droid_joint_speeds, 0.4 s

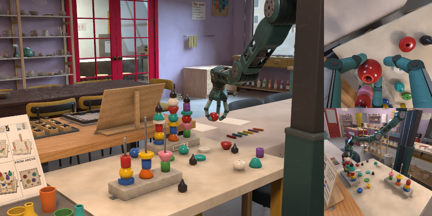R joints 11 43 47 -21 -53 -143, 657 -144 140, 6 2 -100, -76 65 -3, 44, tips 0 -34 152, 19 11 149, -30 18 152. Torso joints 776. Base. Camera -886 930 549, 88 -44 -19, -45 -89 -1

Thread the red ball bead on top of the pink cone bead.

[0.00, -0.01, 0.03, 0.01, -0.02, -0.01, 0.80, 0.000, 0.000, 0.000, 0.000, 0.000, 0.000, 0.000, 0.000, 0.000, 0.001, 0.000, 0.000, 0.000]
